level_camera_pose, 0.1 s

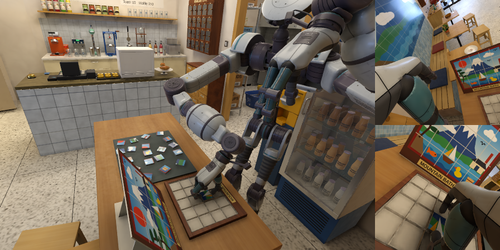R 111 647 591, 0 100 0, -91 0 -41, 28, tips 24 24 134, 24 92 135, 9 53 91. L 219 161 421, 0 100 0, 75 0 66, 119, tips 22 14 152, 30 -130 154, 6 -130 154. Base. Camera 666, 2 47 88, 100 -5 0
R528662398500600500409500459028t500500500i500500500m500500500 L555540355500600500575500566119t500500500i500500500m500500500 B500500500

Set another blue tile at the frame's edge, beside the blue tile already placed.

R527659399500600500409500459029m500501502
